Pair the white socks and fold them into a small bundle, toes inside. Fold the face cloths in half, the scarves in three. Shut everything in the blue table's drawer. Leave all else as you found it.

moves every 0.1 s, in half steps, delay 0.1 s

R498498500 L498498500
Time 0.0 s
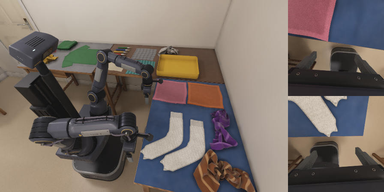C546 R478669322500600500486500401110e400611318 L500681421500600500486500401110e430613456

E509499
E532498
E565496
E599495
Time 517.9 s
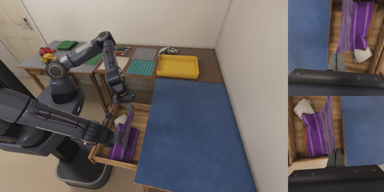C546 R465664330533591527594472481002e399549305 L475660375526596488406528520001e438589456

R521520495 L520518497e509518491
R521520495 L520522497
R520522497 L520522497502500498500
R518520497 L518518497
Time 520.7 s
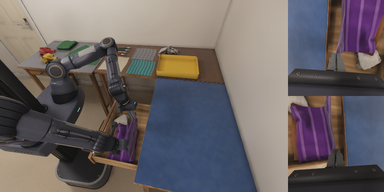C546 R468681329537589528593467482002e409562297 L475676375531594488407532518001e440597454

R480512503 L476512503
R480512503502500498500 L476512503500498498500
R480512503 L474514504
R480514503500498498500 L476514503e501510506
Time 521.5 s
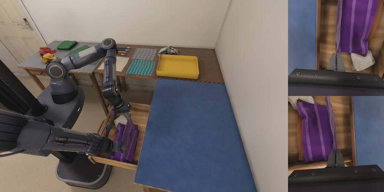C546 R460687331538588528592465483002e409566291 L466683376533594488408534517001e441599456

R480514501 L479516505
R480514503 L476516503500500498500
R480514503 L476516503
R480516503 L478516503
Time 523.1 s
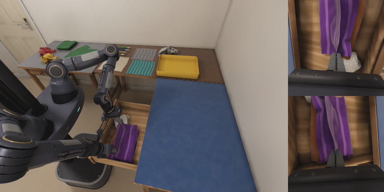C546 R446702333540587528591463483002e412582280 L450698379535593488408537516001e442610455

R484514504 L484516502e500524502
R488510504 L486512502
R490508501 L490508501
R492508499 L490508501
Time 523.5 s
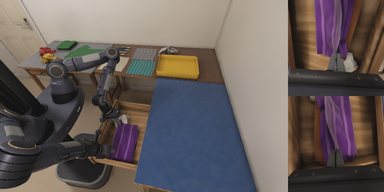C546 R443704334540587528591463483002e413585279 L447701379535593488408537516001e442614455

R494506501 L494506501
L496502501
hold
R498498500
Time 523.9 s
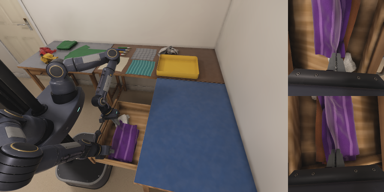C546 R442706334540587528591463483002e413586279 L446702379535593488408537516001e442615455

hold
hold
R496498501 L492502501
R494498501498500498500 L484504502500500498500
R494500501 L480506503
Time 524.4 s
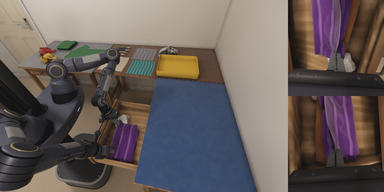C546 R442705334541587527591463483002e413586279 L445703380535593488408537516001e442615455

R494500501500500500512 L484504504502500500512
R496500501 L490502503
R496498501500500502517 L494500501500500502517
R496498501501500504500 L494500501501500504500
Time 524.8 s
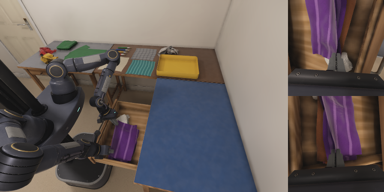C546 R441706334540587527591463483014e413586279 L443704380535593489408536517005e442616454

R494496501501500504506 L494500501501500504515
R490496501501500506500 L492498501501500504500
R486496502501500506500 L490498501501500506500
R482496505501500508500 L488498502501500508500
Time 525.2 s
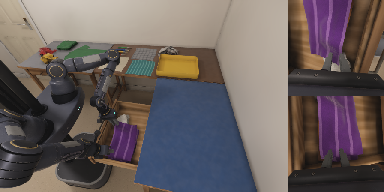C546 R440705334537589528593467483020e413584280 L441704380532594489407533517020e442615454

R480496505501500510500 L488496502501500510500
R480494503502500512500 L486494502502500512500
R478492503504500512500 L486492502502500514500
R478486503504500512500 L488486502502500512500
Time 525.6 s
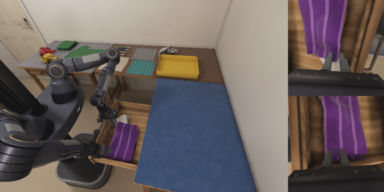C546 R436704335530591529595474483020e413581282 L439703381524597491405525517020e442613455

R480478503502500512504 L492476501501500510504
R486462502501500510500 L494462501501500508500e497470505
R490450503501500506500 L496448503501500506507e493464509
R494442499 L501436510501500504500e487454520
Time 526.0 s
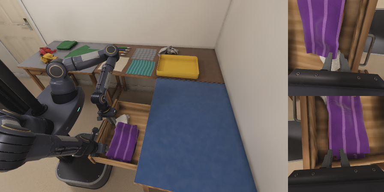C546 R433697335524592531597481482024e410571287 L438695381518598491403519517027e442607456

R492442497 L509430519500500502506e480446529
R491442495 L518426528500500498500e473440536
R489446494 L526428539499500496505e463440550
R487452492 L534432554499500494500e450442562
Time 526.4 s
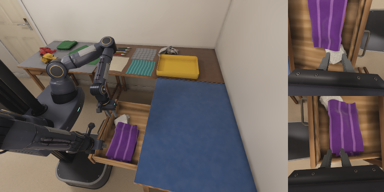C546 R431685334524592530597481482024e402559290 L442680386518598491403520517038e436594464

R483460492 L537440561499500494506e444448563
R483466492 L540448567499500494500e440454561
R485474492 L538460565499500494500e443468553
R487480494 L530472556
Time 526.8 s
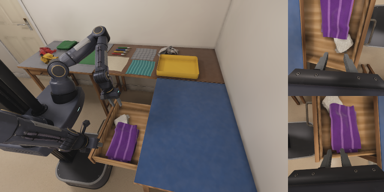C546 R428678332524592530597481482024e395552291 L450670400522597491404524517044e424585477

R491484495 L523480547
R493490497 L515488532500500498500
R495494497 L509492521
L503496510
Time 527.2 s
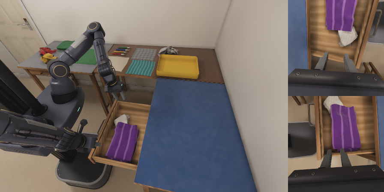C546 R427676332523592531597481482024e392550292 L454667407523597490405525517044e417582482

hold
hold
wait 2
R492502503
R489506508500500502497
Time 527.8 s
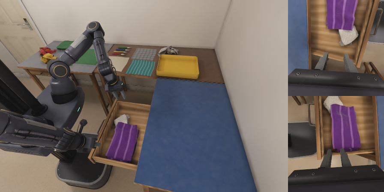C546 R427676332523592530597481482024e392550291 L454667408524597491405525517044e417582482

R484512512
R480516517498500502500
R473520522498500500496
R469522527498500502492
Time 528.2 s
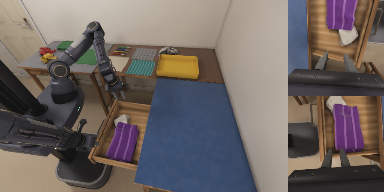C546 R423679335522593530597482483017e396552292 L454667408524597491405525517044e417582482

R469526527
R472526528498502502497
R470528529
R470526529498500502500e541538504
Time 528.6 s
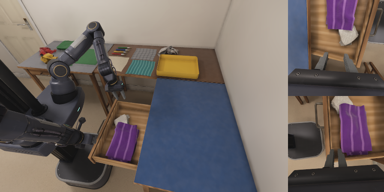C546 R417685341521594529597484482010e403558294 L454667408524597491405525517044e417582482

R472526528498500502500e540538508
R474524530498502502500
R472524532498502502500
R472522532498502502497
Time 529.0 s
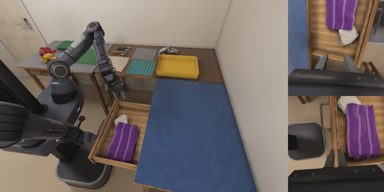C546 R412690347519594527597485481010e412566297 L454667408524597491405525517044e417582482

R474524532498502502500
R476526532498502502490
R480532527498502502500
R482536519498502502500
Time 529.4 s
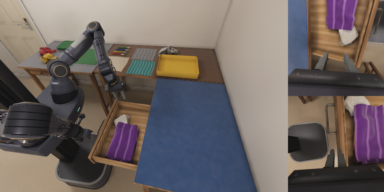C546 R407696354518595526597487480000e420575303 L454667408524597491405525517044e417582482

R490542512498502500500
R495542505e526560500
R498540498e519556491
R500536498e515544492
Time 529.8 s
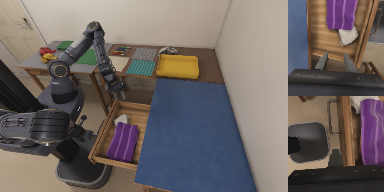C546 R406705355518595525597487479000e426587305 L454667408524597491405525517044e417582482

R504528497e509530495
R508522497e505520493
R508514497
R508508497
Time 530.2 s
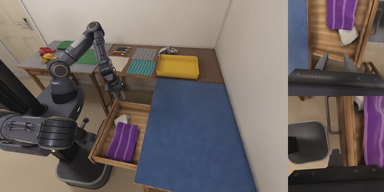C546 R407710355518595525597487479000e427593304 L454667408524597491405525517044e417582482

hold
R500500500
R498500500
hold
